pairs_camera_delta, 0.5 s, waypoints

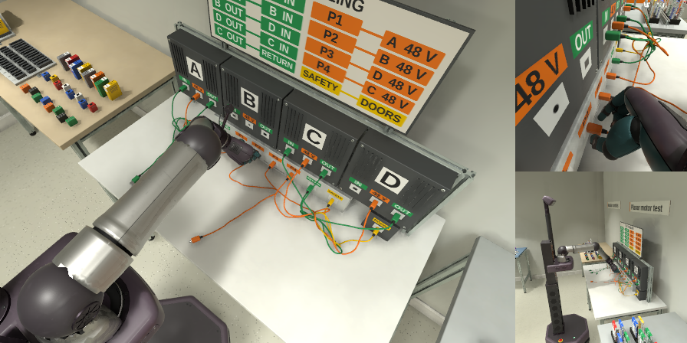R -15 -71 1134, 35 10 93, 76 55 -34, 13, tips 14 28 124, 15 68 125, 7 44 66, -10 42 59, -22 40 53. Base. Camera 1760, 3 -56 -83

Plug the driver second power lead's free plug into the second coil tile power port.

position x=-51 y=+20 z=-81 rotation rx=+0.1 ry=-1.7 rz=-2.7 grip=+1 thumb thumb_x=+1 thumb_y=-2 thumb_z=+0 index index_x=+0 index_y=-1 index_z=+0 middle middle_x=-1 middle_y=-2 middle_z=+7 ring ring_x=+0 ring_y=+0 ring_z=+6 little little_x=+0 little_y=-1 little_z=+6 | base forward=+0 left=+0 turn_left=+0.0
